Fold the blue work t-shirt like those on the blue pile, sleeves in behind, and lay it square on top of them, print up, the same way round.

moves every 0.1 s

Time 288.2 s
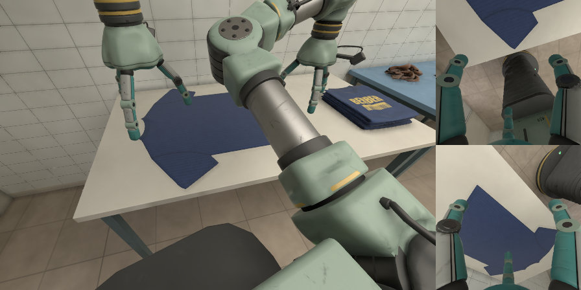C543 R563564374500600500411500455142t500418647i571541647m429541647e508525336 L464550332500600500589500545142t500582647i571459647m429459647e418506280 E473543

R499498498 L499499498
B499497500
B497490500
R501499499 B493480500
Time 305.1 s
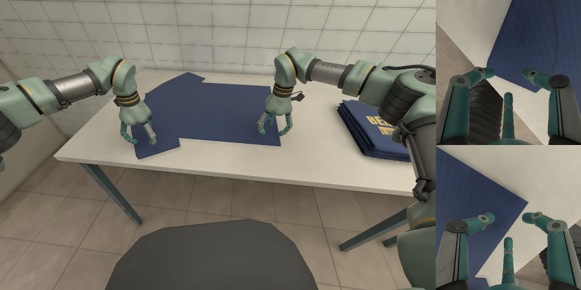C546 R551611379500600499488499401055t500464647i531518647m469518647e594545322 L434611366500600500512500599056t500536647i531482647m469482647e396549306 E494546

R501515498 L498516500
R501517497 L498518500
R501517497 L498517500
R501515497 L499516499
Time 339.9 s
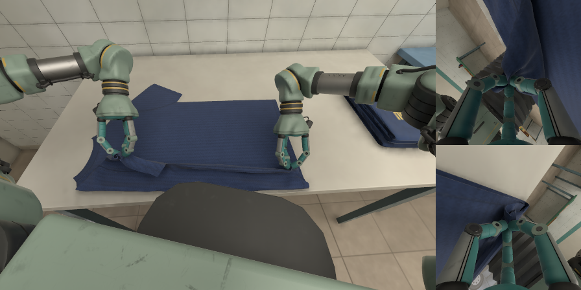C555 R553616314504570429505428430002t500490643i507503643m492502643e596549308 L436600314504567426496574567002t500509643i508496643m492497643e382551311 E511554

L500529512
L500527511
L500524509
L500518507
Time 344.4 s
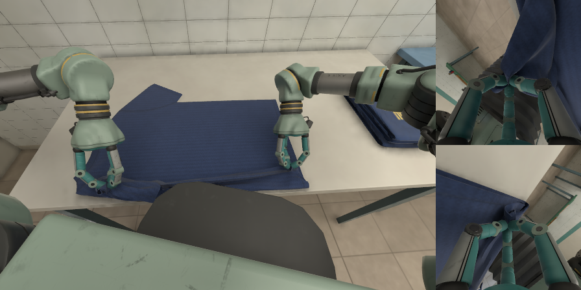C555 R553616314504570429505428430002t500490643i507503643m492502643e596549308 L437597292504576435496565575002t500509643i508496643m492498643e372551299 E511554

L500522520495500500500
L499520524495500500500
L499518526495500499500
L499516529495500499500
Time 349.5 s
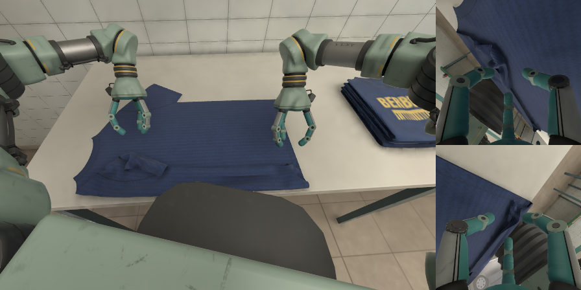C555 R552606330504581441505441419056t500464647i531518647m469518646e591539309 L436605341504579438495562578056t500536647i531482647m469482647e393547320 E511554

R501497491506500500500 L504496483507500500500t500504500i503498500m497498500
R502496483512500501500 L507494466514500501500t500512500i510494500m489494500
R502494475517500501500 L510493451520500501500t500514500i512493500m488493500
R502495471519500502500 L512495447522500501500
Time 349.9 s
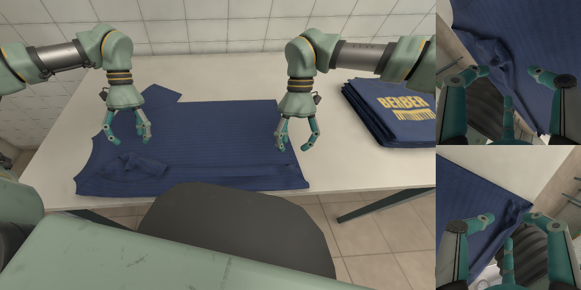C555 R553605324503588453505453412056t500464647i531518647m469518646e599539305 L438604330503588452495548588079t500548647i541476647m459476647e385548313 E511554

R502498471519500501500 L512500448522500501500
R502501472519501502500 L512504451522500501500
R502505474519501501500 L511509455521500501500
R502508475519500502500 L509512460520500501500
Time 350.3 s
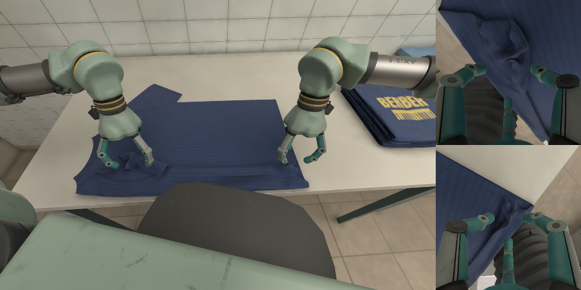C555 R553606316502597476505476403056t500464647i531518647m469518646e612540296 L442607314501598478495522598085t500551647i544475647m457475647e376550304 E511554

R502511477518500501500 L506513471515500501500
R502513481515500501500 L504509484509500500500
R501509489509500501500 L502504494
R500504495504500501500
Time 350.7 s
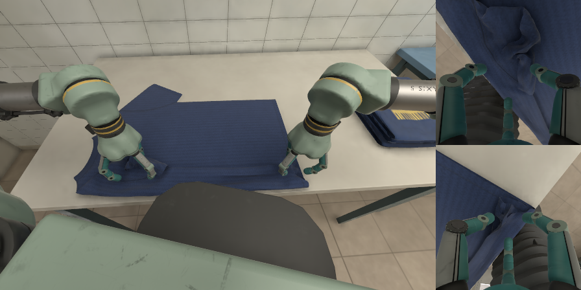C555 R553610311501600493506493400056t500464647i531518647m469518646e618543291 L443610309500599489495511599085t500551647i544475647m457475647e374552302 E511554

R500500498
hold
hold
R500505497503500500500 L500504500
R500510496505500500500 L499510501501499500500
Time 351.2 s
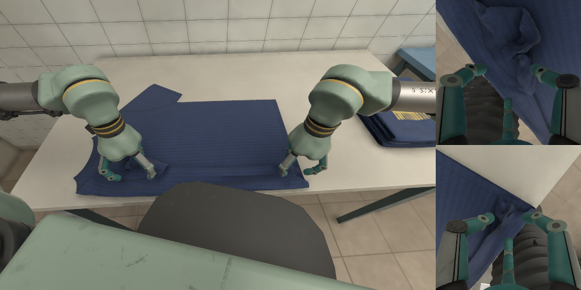C555 R553611311500600494506494400056t500464647i531518647m469518646e619544291 L443611309501599489495511599085t500551647i544475647m457475647e374552302 E511554

R500514496506500500500 L499514502502499500500
R500513498 L500514503503499500500
R500511502502500500500 L500512506504500500500
R500509505 L500509508505500501500
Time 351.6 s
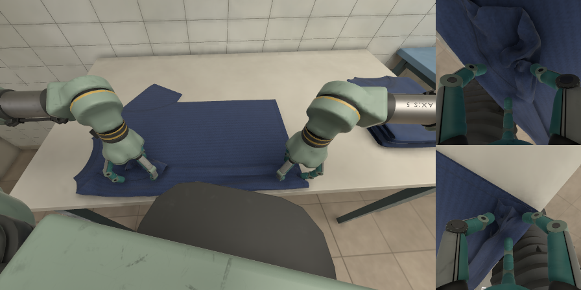C555 R553616310500600499506499400056t500464647i531518647m469518646e620547291 L443616311501600492494508599085t500551647i544475647m457475647e374555301 E511554

R500505509 L500506511506500501500
R499502509 L500503514507500501500
R499500510 L499501517
R499500511 L498499520503500500500
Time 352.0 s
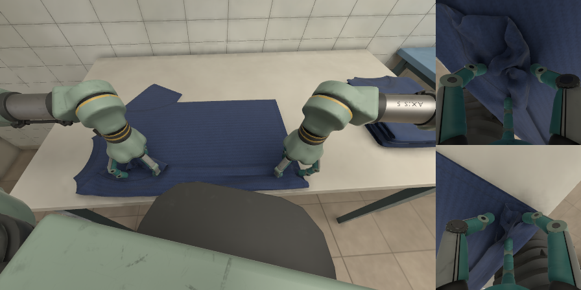C555 R553617314500600499506499400056t500464647i531518647m469518646e618548292 L442618316500600499494501600085t500551647i544475647m457475647e374555302 E511554

R500500512 L498499522e502494504
R500500513 L499499523e505496506
R500499513 L499498525
R500498513 L499498526
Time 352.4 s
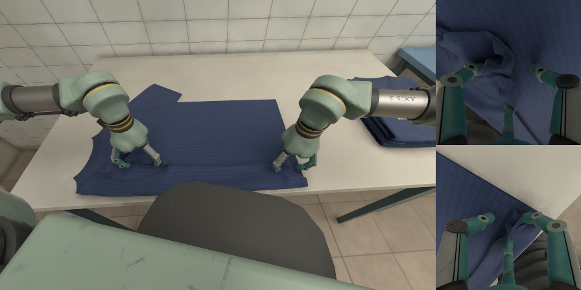C555 R553618319500600499506499400056t500464647i531518647m469518646e617548293 L442618324500600500494500600085t500551647i544475647m457475647e375554303 E511554

R500499513501500500500 L499498527
R499500513 L499499527
R499500514 L499498527
R499499514 L499499527
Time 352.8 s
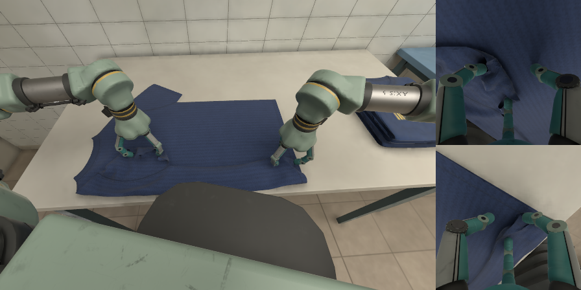C555 R552618324500600500506500400056t500464647i531518647m469518646e615548295 L441618334500600499494501600085t500551647i544475647m457475647e377554306 E511554

R500499514 L499498526
R500499514 L499499526
R500499514 L499498526
R499498514 L499499526
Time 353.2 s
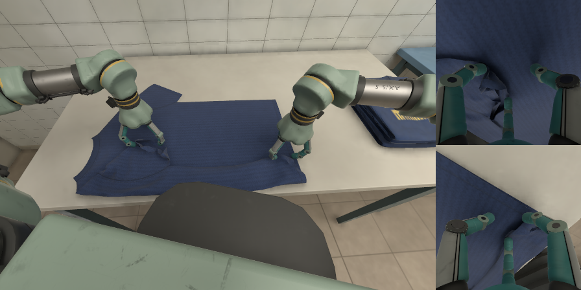C555 R552618329500600500506500400056t500464647i531518647m469518646e613548296 L440618344500600500494500600085t500551647i544475647m457475647e380554309 E511554

R500498515 L499498525
R500497516 L499498523
R499496518 L498497523
R499493520 L497496523t500496500i497502500m504502500
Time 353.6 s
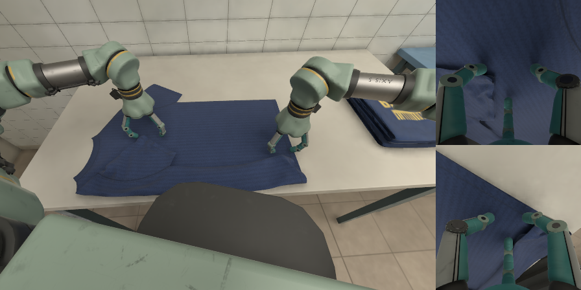C555 R552618335500600500506500400056t500464647i531518647m469518646e611547298 L440618353500600500494500600085t500551647i544475647m457475647e383554312 E511554

R499490523 L496492524t500495500i496502500m504503500
R499486526 L496488525t500492500i493504500m507504500
R499483528 L496482527t500488500i490506500m510506500
R499482528 L497479526t500494499i492505499m508505499
